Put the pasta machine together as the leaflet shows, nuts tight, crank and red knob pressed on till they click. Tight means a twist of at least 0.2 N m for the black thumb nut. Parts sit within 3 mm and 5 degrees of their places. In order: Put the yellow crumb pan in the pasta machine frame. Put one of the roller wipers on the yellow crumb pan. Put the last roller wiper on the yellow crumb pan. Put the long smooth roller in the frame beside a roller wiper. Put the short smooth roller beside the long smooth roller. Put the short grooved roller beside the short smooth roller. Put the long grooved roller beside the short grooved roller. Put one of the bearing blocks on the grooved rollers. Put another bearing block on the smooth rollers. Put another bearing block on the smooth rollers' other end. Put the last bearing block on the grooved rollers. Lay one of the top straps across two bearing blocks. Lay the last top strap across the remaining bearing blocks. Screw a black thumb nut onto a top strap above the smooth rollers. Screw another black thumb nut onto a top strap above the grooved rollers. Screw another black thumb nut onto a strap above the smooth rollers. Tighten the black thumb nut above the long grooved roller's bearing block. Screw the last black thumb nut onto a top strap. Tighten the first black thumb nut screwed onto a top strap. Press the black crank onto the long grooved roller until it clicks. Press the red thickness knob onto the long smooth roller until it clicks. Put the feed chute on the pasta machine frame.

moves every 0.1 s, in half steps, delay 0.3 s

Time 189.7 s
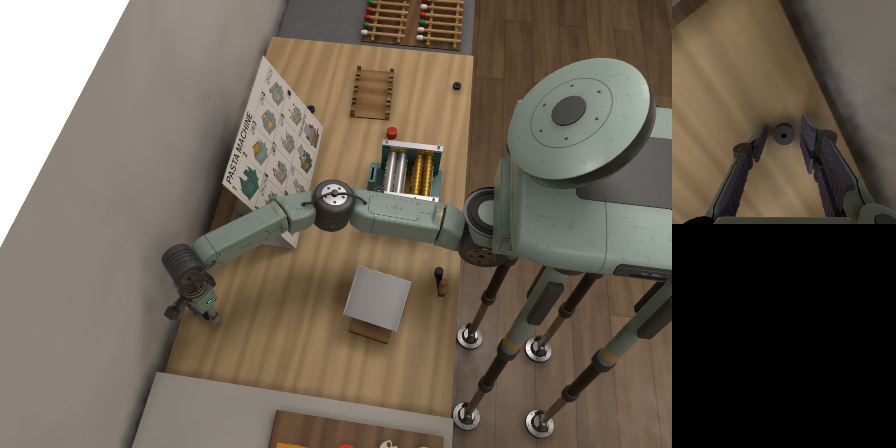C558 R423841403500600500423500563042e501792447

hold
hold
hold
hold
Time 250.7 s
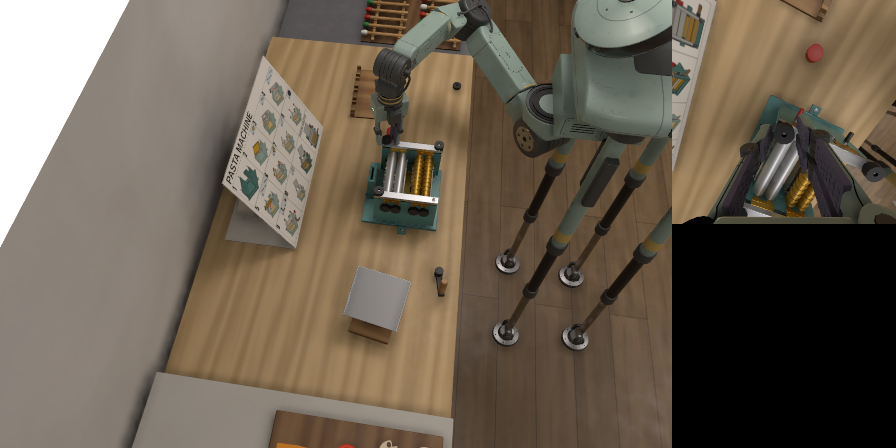C558 R537810514500600500587500549031e590773582

R500500500500378500500e497504501
R500500500500380500500e499504502
R500500500500380500500e502498501
R502500501500380500500e502500501
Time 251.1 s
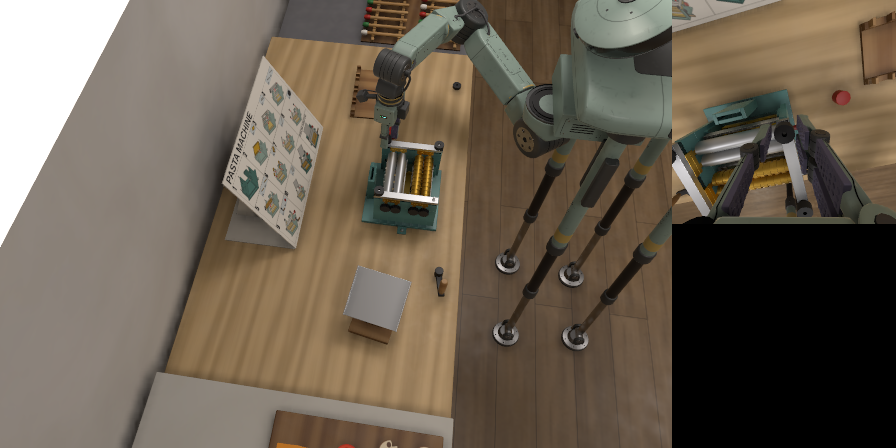C558 R537810513500600500517500599031e590774582

R502500501500380500500e502500501
R500500500500380500500e502500501
R500500500500380500500e500500500
R500500500500380500500e502498501
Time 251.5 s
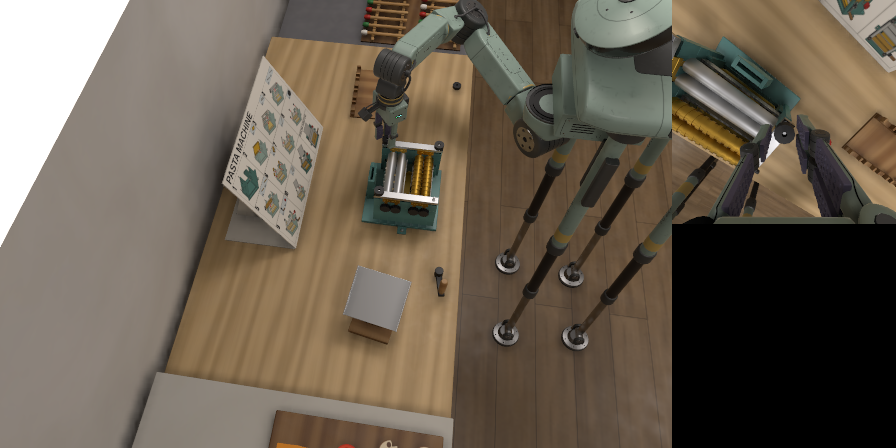C558 R537810513500600500434500575031e590774582

R499500502500378500500e500500500
R499500502500380500500e502500501
R500500500500380500500e500500500
R500500500500378500500e500500500
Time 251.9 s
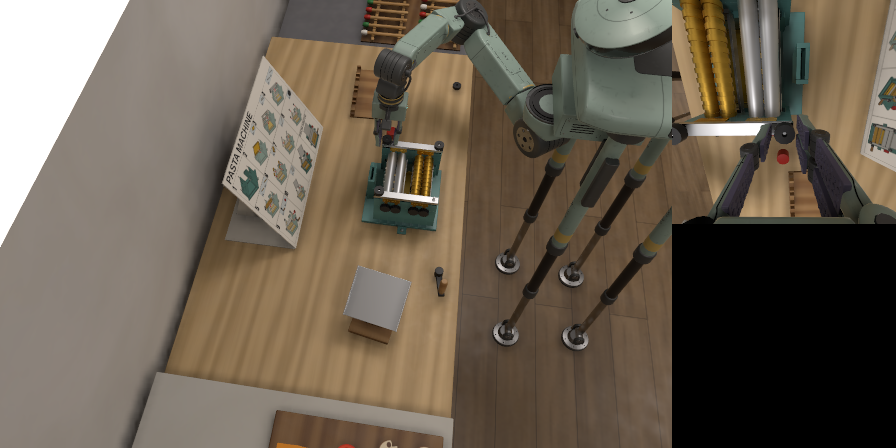C558 R537810514500600500400500495031e590774582

R500500500500382500500e503496499
R500500500500380500500e500500500
R500500500500380500500e497504501
R500500500500380500500e498502499
